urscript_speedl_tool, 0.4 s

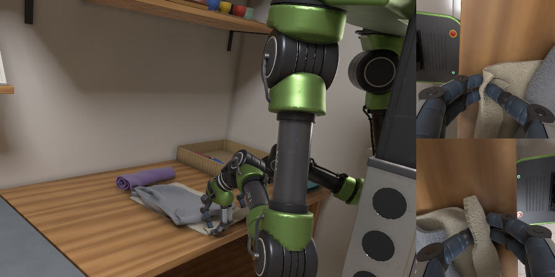R 203 517 1159, -5 100 4, 71 6 -70, 3, tips 0 -10 143, 12 9 145, -12 11 145. L 83 515 1021, -4 100 4, -75 -6 66, 4, tips 0 9 143, 12 -11 146, -12 -12 146. Base. Camera 533, 3 23 97, 99 -13 0

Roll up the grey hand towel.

speedl(in_tool([0.002, 0.001, 0.004, 0.00, 0.00, 0.00]), a=5) # right
rq_move(255) # right
set_thumb([0.000, 0.029, -0.017]) # right
set_index([0.000, -0.026, -0.011]) # right
set_middle([0.000, -0.023, -0.011]) # right
speedl(in_tool([0.001, 0.003, -0.001, 0.00, 0.00, 0.00]), a=5) # left
rq_move(255) # left
set_thumb([0.000, -0.035, -0.022]) # left
set_index([0.000, 0.031, -0.015]) # left
set_middle([0.000, 0.028, -0.015]) # left
set_base([0.000, 0.000, 0.000])
